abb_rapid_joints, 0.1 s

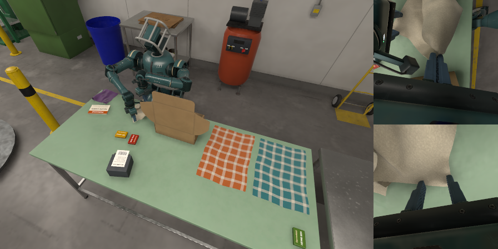R joints 102 3 -106 65 -72 81 95, 523 21 835, 0 0 -100, 59 81 0, 42. L joints 106 29 -84 100 107 -102 -42, 423 89 958, 0 1 -100, -91 42 0, 2. Torso joints 246. Base. Camera 1314 737 1857, -64 -23 -74, -36 93 2
T_ROB_R: MoveAbsJ [102.3,3.0,-106.0,65.3,-72.0,81.4,95.3], vmax, fine, tool0;
T_ROB_R: g_MoveTo 42.0;
T_ROB_L: MoveAbsJ [106.4,29.1,-83.9,99.6,106.6,-101.6,-42.2], vmax, fine, tool0;
T_ROB_L: g_MoveTo 2.0;
Set_torso [245.8];
Set_base [0.0,0.0,0.0];

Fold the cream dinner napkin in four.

T_ROB_R: MoveAbsJ [101.8,3.0,-106.3,65.2,-72.3,81.0,95.2], vmax, fine, tool0;
T_ROB_L: MoveAbsJ [106.3,29.0,-83.9,99.5,106.5,-101.6,-42.2], vmax, fine, tool0;
T_ROB_L: g_MoveTo 1.6;
Set_base [0.0,-0.2,0.0];
